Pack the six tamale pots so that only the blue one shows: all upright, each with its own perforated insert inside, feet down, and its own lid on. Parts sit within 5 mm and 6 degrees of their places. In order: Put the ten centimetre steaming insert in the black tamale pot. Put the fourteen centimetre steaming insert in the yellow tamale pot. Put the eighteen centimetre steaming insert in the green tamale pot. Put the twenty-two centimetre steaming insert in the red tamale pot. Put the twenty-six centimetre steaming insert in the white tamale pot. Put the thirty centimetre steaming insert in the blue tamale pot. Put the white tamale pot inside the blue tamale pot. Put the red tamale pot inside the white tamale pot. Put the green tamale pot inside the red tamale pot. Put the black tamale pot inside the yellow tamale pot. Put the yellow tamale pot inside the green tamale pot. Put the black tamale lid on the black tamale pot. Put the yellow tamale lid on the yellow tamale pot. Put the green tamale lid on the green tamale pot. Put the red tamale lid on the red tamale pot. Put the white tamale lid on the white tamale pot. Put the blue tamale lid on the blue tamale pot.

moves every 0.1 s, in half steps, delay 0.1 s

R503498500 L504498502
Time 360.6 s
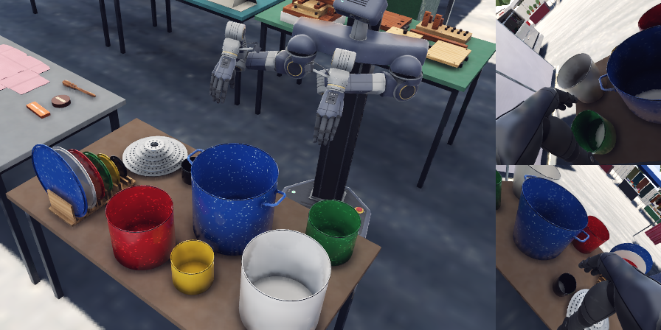C540 R492751656500600500465500406096t515488623i521606624m504606625r487607622l472604602e502755735 L572733573500600500534500594096t515512623i521394624m504394625r487393622l472396602e590733653

hold
L504496496499500501500
R503498503 L509490489496498504500e502506487
L513484482493496507500e502508479
L518480475491496508500e504510472
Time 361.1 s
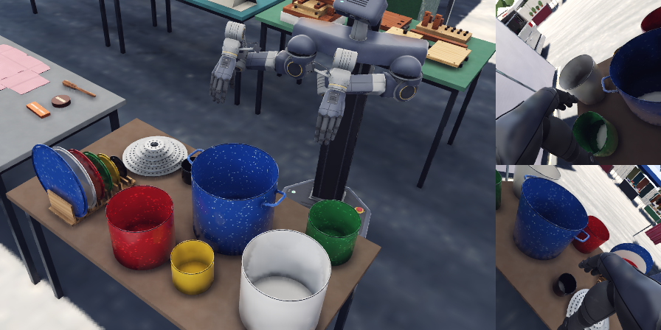C540 R492751656500600500465500406096t515488623i521606624m504606625r487607622l472604602e501755735 L573732572499600498533503594096t515512623i521394624m504394625r487393622l472396602e590734652

L524474470488496508500e505510468
L527470467485496511500e508520459
L530462461481496512500e512520451
L533456459478498512500e515520445
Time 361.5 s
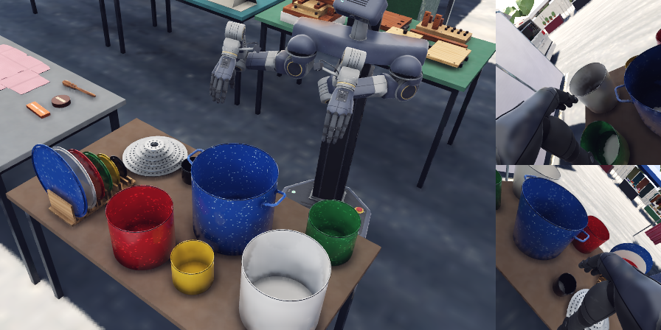C540 R492751656500600500465500406096t515488623i521606624m504606625r487607622l472604602e502755735 L577726564492599488530514594096t515512623i521394624m504394625r487393622l472396602e591736645

Re500500497 L535450459476498512500e520522440
L538448462474498510500e528526433
L539446463470500509500e533526430
L538446467469504507500e539528431
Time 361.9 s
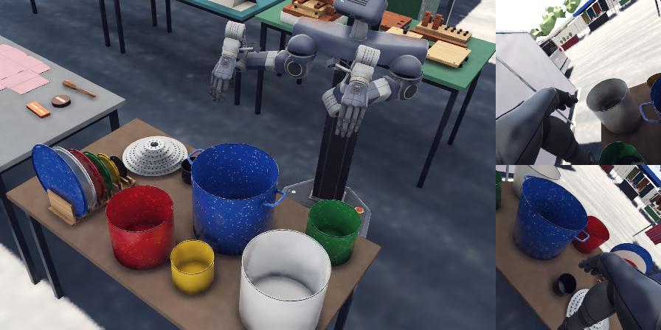C540 R492751656500600500466500406096t515488623i521606624m504606625r487607622l472604602e502755735 L584715554485594469527534590096t515512623i521394624m504394625r487393622l472396602e596741632

L535446473467506503500e546528429
L532450481466510499500e558528424
L529454487468512495500e568528423
L526462490471514492500e576524426
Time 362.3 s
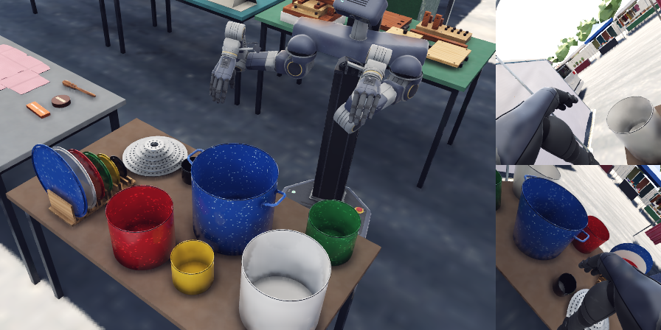C540 R492751656500600500466500406096t515488623i521606624m504606625r487607622l472604602e502755735 L591703548482583448532555577096t515512623i521394624m504394625r487393622l472396602e606747616

L524470494471518489500e582518432
L523478498472520485500e588514436
L524488499477520481500e600510440
L528498498482520478500e608502446
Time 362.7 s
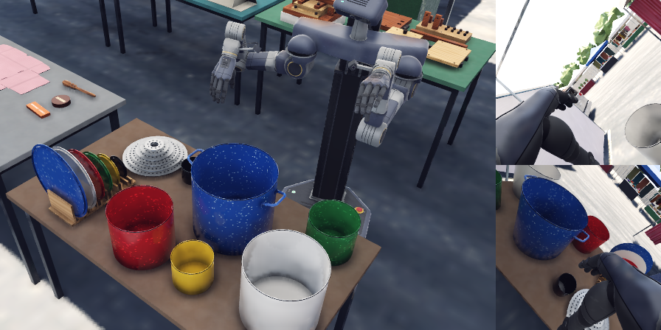C540 R492751656500600500465500406096t515488623i521606624m504606625r487607622l472604602e502755735 L596697546483573433547565559096t515512623i521394624m504394625r487393622l472396602e624752601

L535506497487518477500e609498456
L540516496492516474500e612492464
L547524494495516472500e617484473
L554532493500514470500e621484483
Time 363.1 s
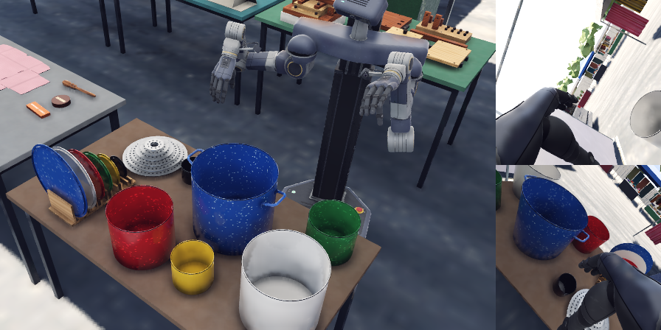C540 R492751656500600500465500406096t515488623i521606624m504606625r487607622l472604602e502755735 L603700545488569429567559546096t515512623i521394624m504394625r487393622l472396602e648751591

L561540492505510470500e618482494
L567550492511508471500e616480504
L574556494515508472500e618480515
L579562497519506474500e617478525
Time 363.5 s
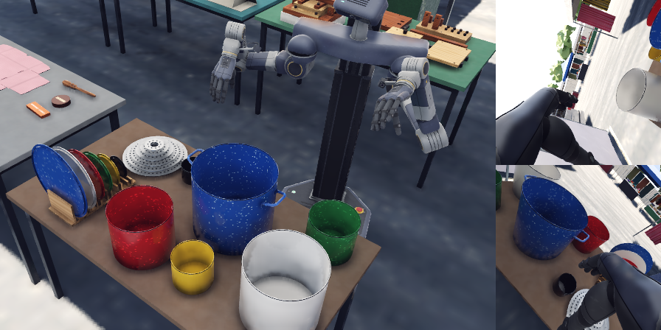C540 R492751656500600500465500406096t515488623i521606624m504606625r487607622l472604602e502755735 L617710543500574433581539543096t515512623i521394624m504394625r487393622l472396602e674747589

L585564503522504477500e612476535
L587568509525502480500e602480542
L587566514527500483500e595478548
L587566520532498487500e585476552
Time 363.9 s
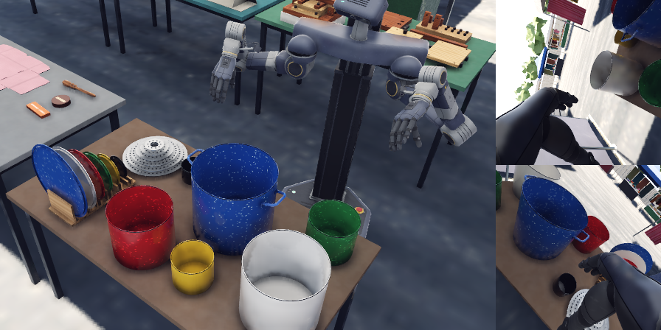C540 R492751656500600500465500406096t515488623i521606624m504606625r487607622l472604602e502755735 L635725544512583446587517546096t515512623i521394624m504394625r487393622l472396602e699743597

L588562527531498490500e582478558
L587560531531496493500e573484560
Re500496500 L581554534531496495500e563482562
L574548538530494500500e556482563
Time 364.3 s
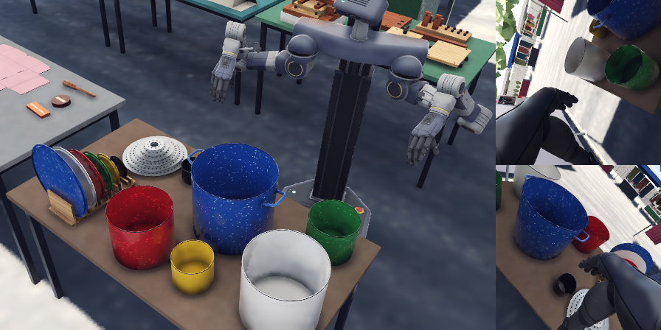C540 R492751656500600500466500406096t515488623i521606624m504606625r487607622l472604602e502755735 L654739550519593467587499550096t515512623i521394624m504394625r487393622l472396602e717739610

L569544542528494501500e547482562
L564538542525494504500e541484558
L557532540524492505500e532488552
L547526538522492506500e528486550
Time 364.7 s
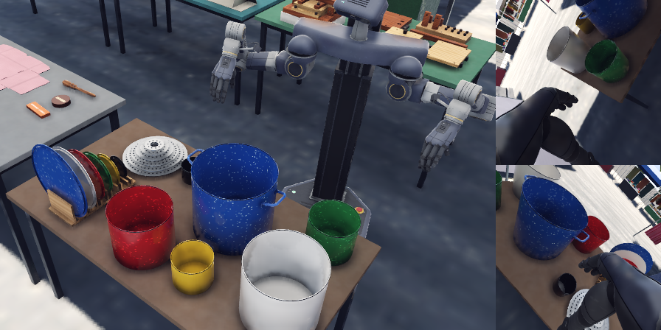C540 R492751656500600500465500406096t515488623i521606624m504606625r487607622l472604602e501755735 L669748560519597487585490552096t515512623i521394624m504394625r487393622l472396602e728735623

L541524535520492506500e522486547
L536516532517494506500e517488539
L529514528514494506500e513492532
L523512522510496505500e509494524
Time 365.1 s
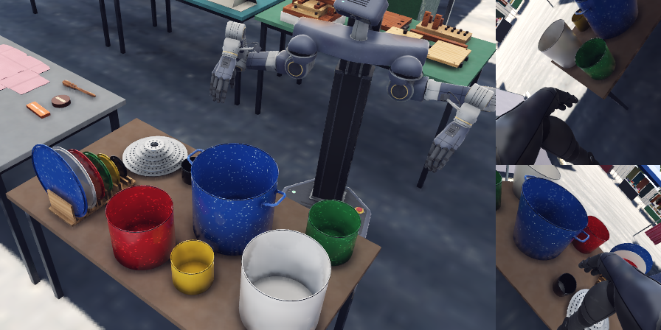C540 R492751656500600500465500406096t515488623i521606624m504606625r487607622l472604602e501755735 L677754568514599502582487555096t515512623i521394624m504394625r487393622l472396602e733732634

L516508518508496503500e506494519
L511502512506498503500e505496514
L505500506
L503500503
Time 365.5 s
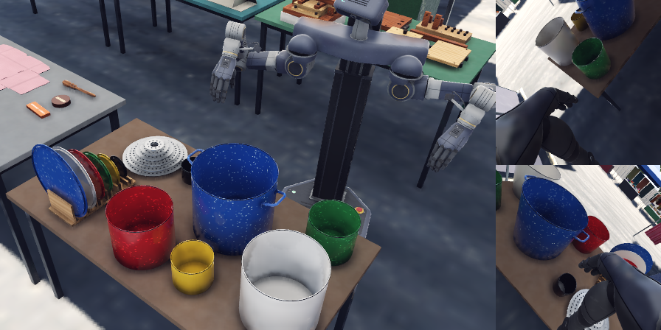C540 R492751656500600500465500406096t515488623i521606624m504606625r487607622l472604602e502755735 L680755571511599508582486556096t515512623i521394624m504394625r487393622l472396602e735731639

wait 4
L501498504
hold
hold
hold
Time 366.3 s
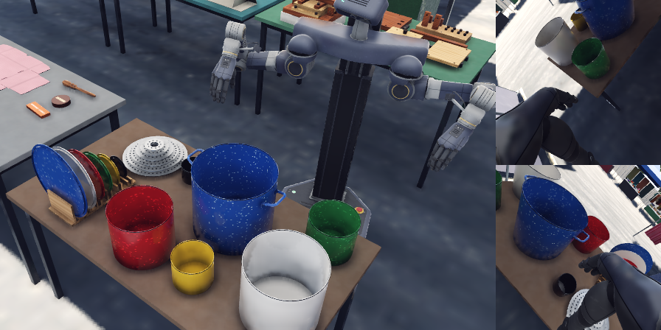C540 R492751656500600500465500406096t515488623i521606624m504606625r487607622l472604602e502755735 L681755571511599508582486556096t515512623i521394624m504394625r487393622l472396602e735731639

R500500500500498500500
R503502492503488500500e496488498
R508506476510472499500e488468493
R510512461516454499500e481446482
R509514451516444499500e480434478
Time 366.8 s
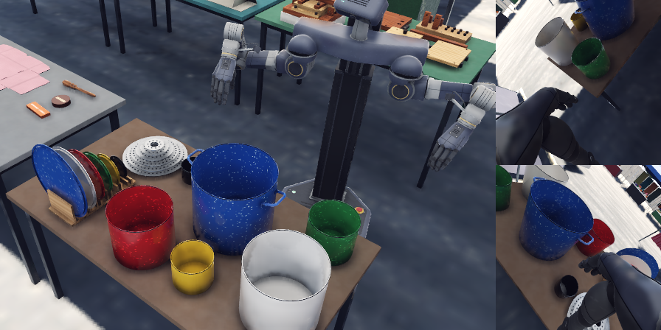C540 R492752653500600503475503403096t515488623i521606624m504606625r487607622l472604602e500752734 L681755571511599508582486556096t515512623i521394624m504394625r487393622l472396602e735731639

R506514451513442499500e482424478
R502510455507450499500e488426476
R495506466504464499500e492440477
R496502481500480500500e496464484
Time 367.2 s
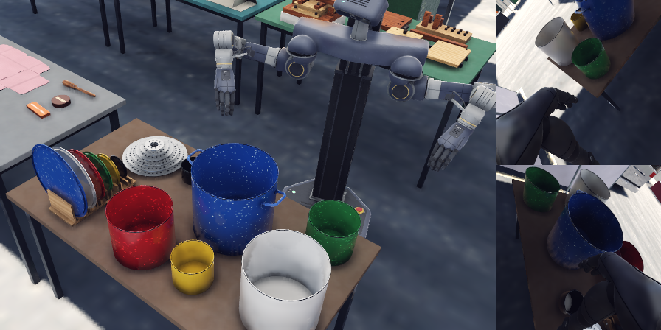C540 R493755643498599513516514402096t515488623i521606624m504606625r487607622l472604602e497736729 L680755571512599508582486556096t515512623i521394624m504394625r487393622l472396602e735731639

R499500493e500486497
Re500500500
R500500503500500500500
hold
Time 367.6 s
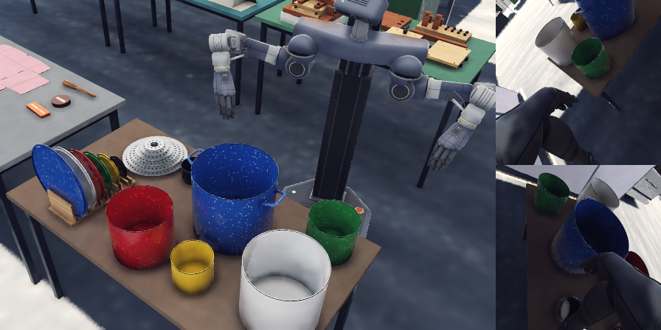C540 R493755640496599513525514404096t515488623i521606624m504606625r487607622l472604602e496731727 L681755571511599508582486556096t515512623i521394624m504394625r487393622l472396602e735731639

hold
Lr500501500
Li501500500m501500500r500518501l500505503
Li502500500r501548490l503533506
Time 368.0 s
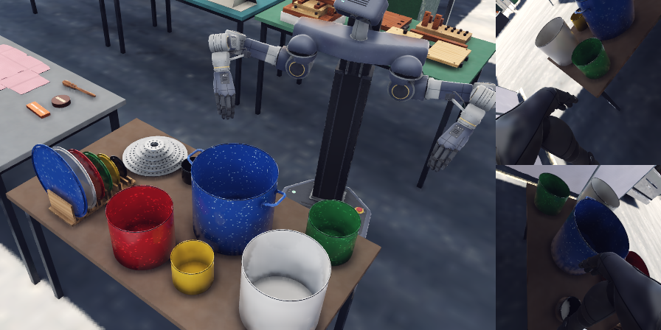C540 R493756640496599514525514404096t515488623i521606624m504606625r487607622l472604602e496731727 L680755571511599508582486556096t515512623i521394624m504394625r488394622l472396602e735731639

Li502500500m502500500r502562461l507560489
Lr502543450l507557460
Lr501517458l502529455
Lr501502481l500505470
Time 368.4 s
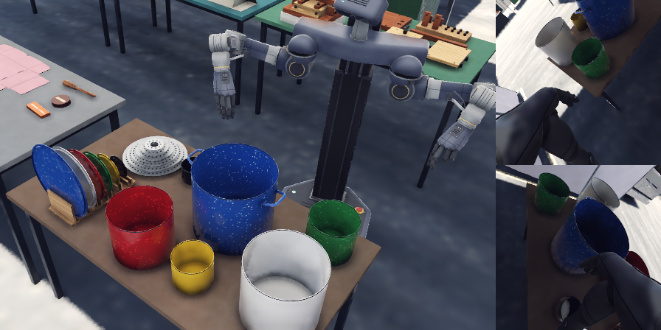C540 R493756640496599514525514404096t515488623i521606624m504606625r487607622l472604602e496731727 L681755571511599508582486556096t515512623i523394624m506394625r489459578l478462579e735731639

Ll500498489
Li499494497m498493499r500499498
Ll501500499
Li499495498
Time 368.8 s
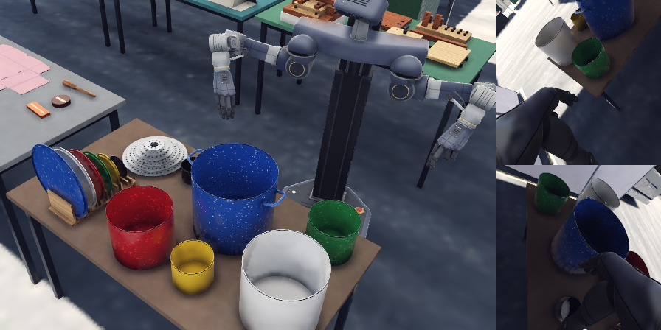C540 R493756640496599514525514404096t515488623i521606624m504606625r487607622l472604602e496731727 L680755571511599508582486556096t515512623i523392623m505390625r490460567l478461560e735731639

Li499501501
Li499502501
Li499500500
Li500498499
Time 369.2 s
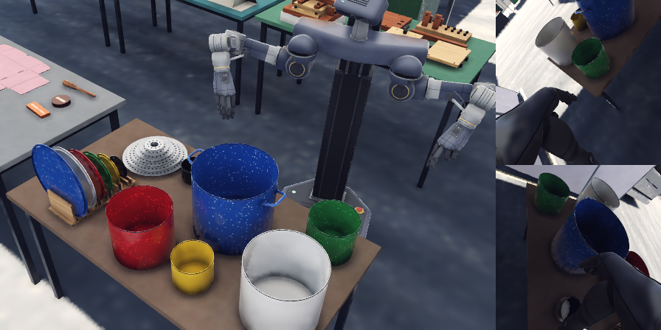C540 R493756640496599514525514404096t515488623i521606624m504606625r487607622l472604602e496731727 L680755571511599508582486556096t515512623i521391623m504387624r490459567l479461560e735731639

hold
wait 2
R501496501 L500498503
R501488501e500490500 L500490503e500488500
R501478501e500478500 L500478503e500476500
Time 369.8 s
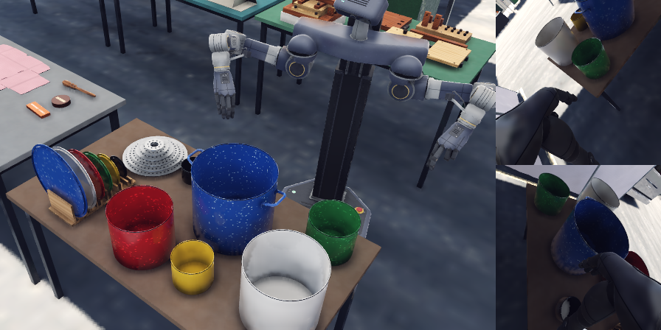C540 R493755640496599514525514404096t515488623i521606624m504606625r487607622l472604602e496731727 L680755571511599508582486556096t515512623i521391623m504387624r490459567l479461560e735731639

R501466504e500468500 L501466501e500466500
R501458504e500462500 L501456501e499460499
R500450503e499458496 L501450501e499458496
R500452500e499456496 L500452503e499458496
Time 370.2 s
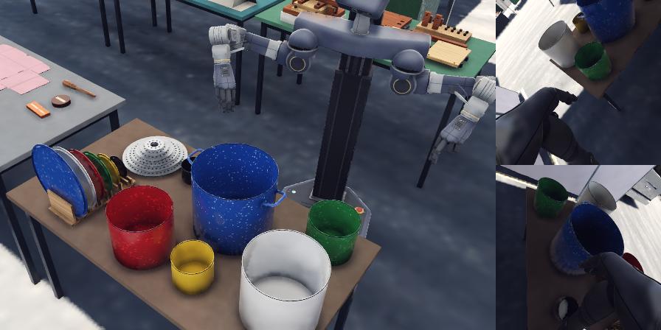C540 R493747640496599514525514404096t515488623i521606624m504606625r487607622l472604602e496725727 L680747571511599508582486556096t515512623i521391623m504387624r490459567l479461560e735724639

R500458500e499458499 L501458501e500458500
R501458501e500458500 L501458501e500456500
R501456504e500458500 L501456501e499458499
R500462503e500462500 L500462503e499464499
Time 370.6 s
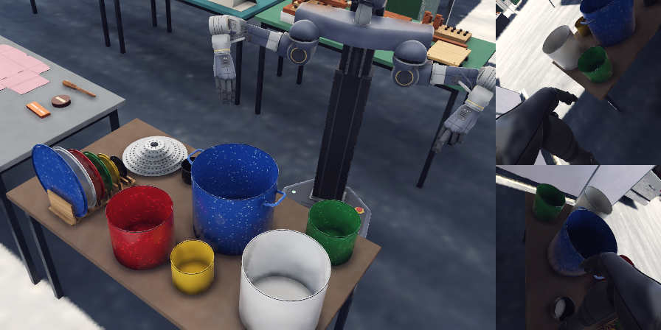C540 R493737640496599514525514404096t515488623i521606624m504606625r487607622l472604602e496715726 L680737571511599508582486556096t515512623i521391623m504387624r490459567l479461560e735715639

R500466503e499466499 L500466503e499468499
R501464501e499466499 L501466501e500466500
R501464501e499464499 L501464501e500464500
R501462501e499462499 L501462501e500462500
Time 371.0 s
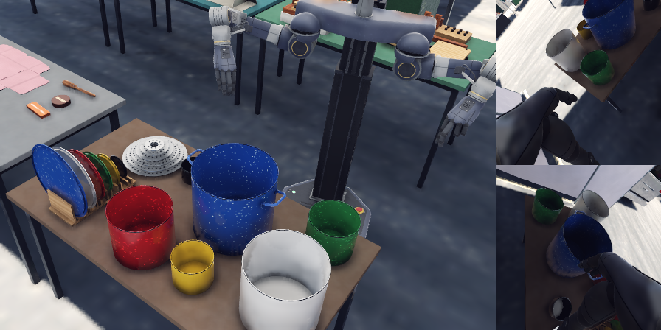C540 R493729640496599514525514404096t515488623i521606624m504606625r487607622l472604602e496707727 L680729571511599508582486556096t515512623i521391623m504387624r490459567l479461560e735707639

R500460503e500460500 L500460503e500460500
R500460503e500460500 L500460503e499460499
R501462501e499464499 L501462504e499464499
R501462501e499464499 L503462503e499464499
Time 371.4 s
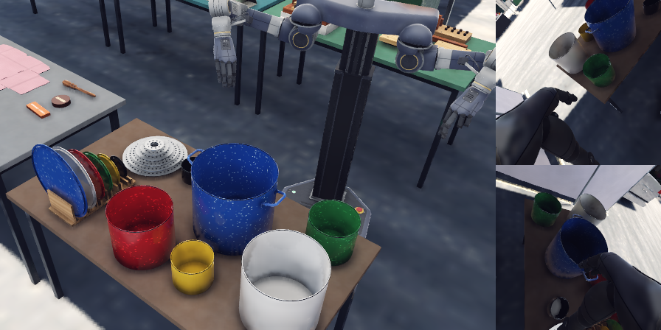C540 R493721640496599514525514404096t515488623i521606624m504606625r487607622l472604602e496699727 L680721571512599508582486556096t515512623i521391623m504387624r490459567l479461560e735698639

R501464501e499464499 L501464501e499464499
R500464503e500464500 L501466501e499464499
R500468503e500468500 L500468503e500468497
R500472503e500468503 L500472503e500468500
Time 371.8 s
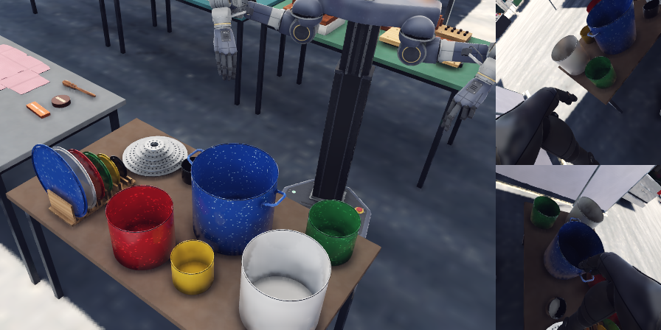C540 R493713640496599514525514404096t515488623i521606624m504606625r487607622l472604602e496691727 L680713571512599508582486556096t515512623i521391623m504387624r490459567l479461560e735690639

R501482501e500476503 L500482503e501476501
hold
L501498501
hold
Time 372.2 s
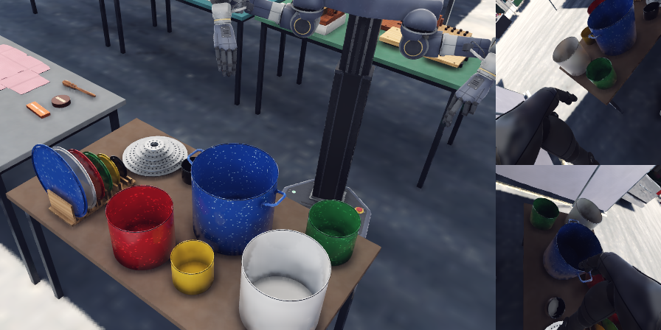C540 R493710640496599514525514404096t515488623i521606624m504606625r487607622l472604602e496686727 L680710571512599508582486556096t515512623i521391623m504387624r490459567l479461560e735686639

hold
hold
R501498504 L487504518501500499500
L468512533500502497500
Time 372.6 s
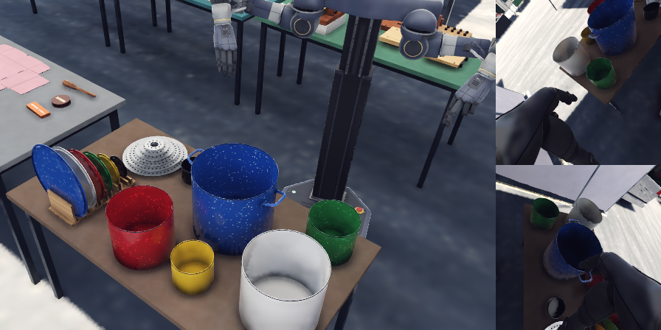C540 R493710640496599514525514404096t515488623i521606624m504606625r487607622l472604602e496686727 L680710571512599508581486556096t515512623i521391623m504387624r490459567l479461560e735686639

L449526548500506494500
L436538557502508493500e500500500
L430546563502508493500e500496500
L429548564500508494500
